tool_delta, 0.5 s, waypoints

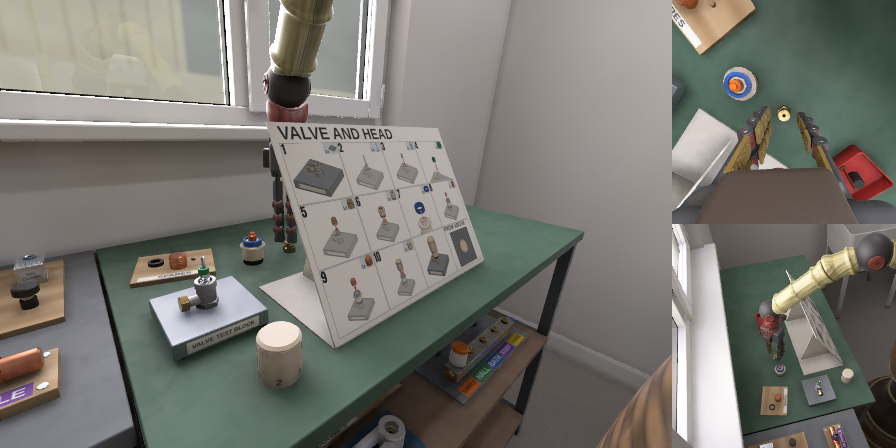R -91 214 611, 0 100 0, 8 0 100, 42. Base. Camera 1046, 1 31 95, 100 -4 0

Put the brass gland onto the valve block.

R500500526499500500468 B500500500
